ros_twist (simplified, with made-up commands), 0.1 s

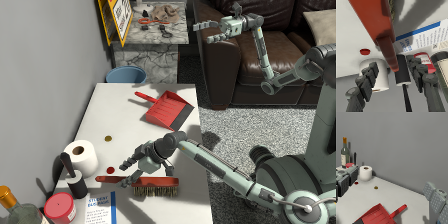R 457 -452 380, 98 17 -9, 17 -99 -3, 116. L 805 -55 93, 67 -14 -73, 19 98 0, 56. Camera 744 424 782, -14 -74 -66, -98 18 0

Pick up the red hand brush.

right_twist: {linear: {x: 0.000, y: 0.000, z: 0.000}, angular: {x: 0.00, y: 0.00, z: 0.00}}
right_gripper: {position: 0.116}
left_twist: {linear: {x: 0.027, y: 0.000, z: -0.067}, angular: {x: 0.00, y: 0.00, z: 0.00}}
left_gripper: {position: 0.056}
